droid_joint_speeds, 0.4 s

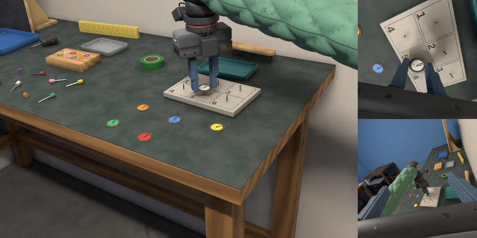R joints 16 -3 -23 105 58 -51 147, 762 175 341, 44 89 -7, 87 -45 -19, 110. L joints 36 1 32 66 -18 -98 154, 864 506 44, 0 0 -100, 6 -100 0, 31. Torso joints 915. Camera 133 725 417, 84 -18 -51, -25 -97 -6

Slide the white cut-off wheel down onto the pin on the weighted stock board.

[0.00, 0.00, 0.00, 0.00, 0.00, 0.00, 0.00, 0.00, -0.01, 0.01, -0.03, -0.01, 0.03, 0.01, 0.02, 1.00, 0.000]
